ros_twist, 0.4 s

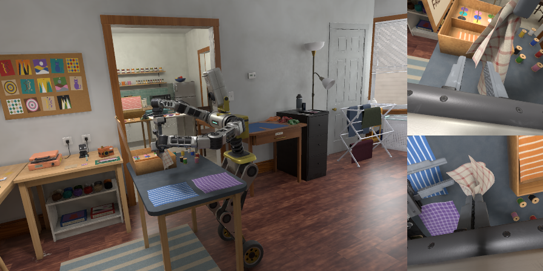R 521 26 1097, 0 0 -100, 3 -100 0, 2. L 560 84 1019, 3 -90 -42, -100 -3 0, 32. Base. Camera 817 1611 1416, -35 -91 -21, -93 37 -7

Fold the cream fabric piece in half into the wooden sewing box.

right_twist: {linear: {x: 0.000, y: 0.000, z: 0.000}, angular: {x: 0.00, y: 0.00, z: 0.00}}
right_gripper: {position: 0.005}
left_twist: {linear: {x: 0.000, y: -0.035, z: -0.016}, angular: {x: 0.00, y: 0.00, z: 0.00}}
left_gripper: {position: 0.032}
cmd_vel: {linear: {x: 0.000, y: 0.000}, angular: {z: 0.000}}
